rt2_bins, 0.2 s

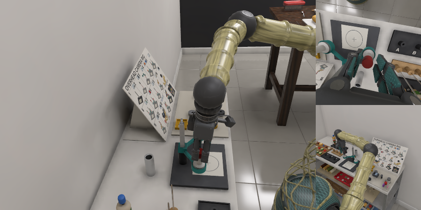R 703 348 934, 8 -7 -99, 14 99 -6, 40. Camera 706 971 1529, 16 -82 -55, -99 -14 -8

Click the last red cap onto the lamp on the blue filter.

0 128 128 128 128 128 128 164
